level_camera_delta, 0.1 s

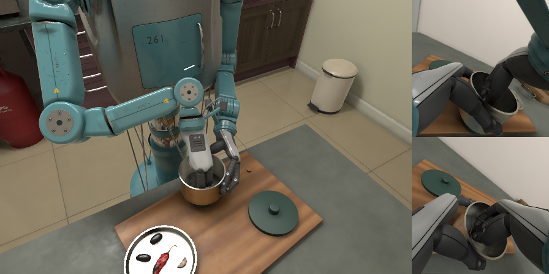R -6 564 419, 1 100 1, 16 0 -99, 14, tips 13 32 124, 23 61 125, 6 63 125. L 7 557 419, -65 34 -68, -72 1 69, 96, tips 16 23 118, 22 -104 125, 5 -99 127. Base. Camera 633, 0 70 71, 100 0 0

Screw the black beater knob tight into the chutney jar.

R500500500499529501486t503525490i498489496m500490496 L500501501501500500498t499488504i499519504m500508500 B500500500
